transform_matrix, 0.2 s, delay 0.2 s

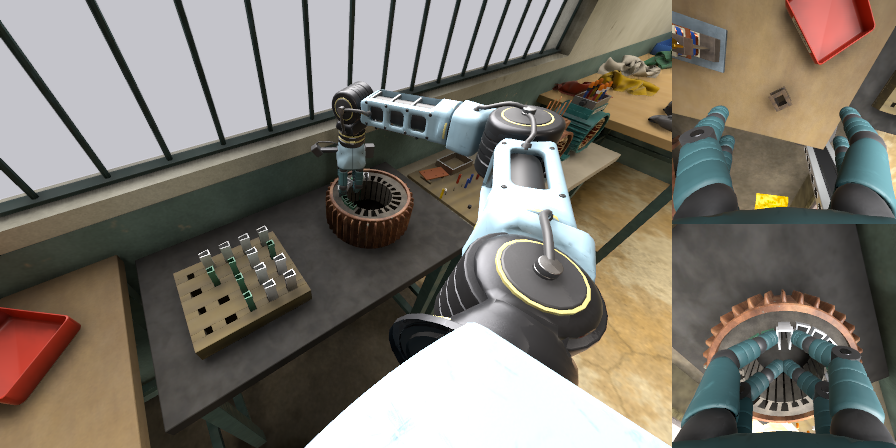R 457 -515 130, 3 -2 -100, 70 -71 3, 10, tips 19 -12 130, 19 14 131, -19 4 131, -19 -7 131. L 511 295 287, 0 0 -100, 0 -100 0, 112, tips 19 66 131, 19 -66 131, -19 -66 131, -19 66 131. Base. Head -49 46. Camera 106 -61 591, 45 -52 -72, -75 -66 0
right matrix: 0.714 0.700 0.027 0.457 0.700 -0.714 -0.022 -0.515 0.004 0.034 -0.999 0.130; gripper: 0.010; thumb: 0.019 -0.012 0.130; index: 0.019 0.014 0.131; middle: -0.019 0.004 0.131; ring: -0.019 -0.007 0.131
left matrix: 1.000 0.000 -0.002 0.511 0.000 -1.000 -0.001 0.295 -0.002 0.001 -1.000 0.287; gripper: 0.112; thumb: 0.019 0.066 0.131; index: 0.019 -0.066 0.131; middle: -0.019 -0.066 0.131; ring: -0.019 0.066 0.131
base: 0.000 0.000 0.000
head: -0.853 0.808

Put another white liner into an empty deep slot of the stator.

right matrix: 0.713 0.700 0.025 0.456 0.701 -0.713 -0.023 -0.516 0.002 0.034 -0.999 0.125; gripper: 0.000; thumb: 0.019 -0.010 0.130; index: 0.019 0.010 0.130; middle: -0.019 0.000 0.130; ring: -0.019 -0.004 0.130
left matrix: 1.000 0.001 -0.001 0.511 0.001 -1.000 -0.001 0.294 -0.001 0.001 -1.000 0.287
head: -0.851 0.807
